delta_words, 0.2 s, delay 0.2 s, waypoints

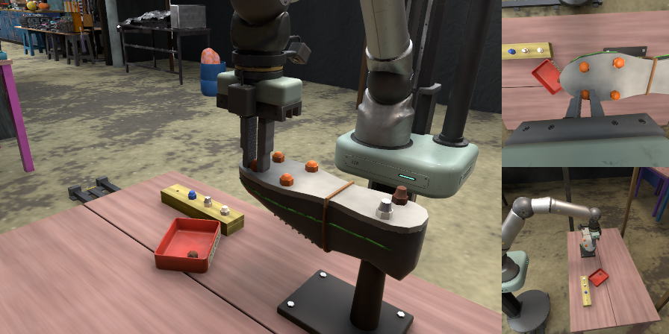R 11 214 516, 0 100 -1, 78 0 -62, 15. Base. Camera 430, 1 40 92, 100 -2 0

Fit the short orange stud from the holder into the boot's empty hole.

R down 1 away 1 cw 48 tipright 1 close 15 B500500500
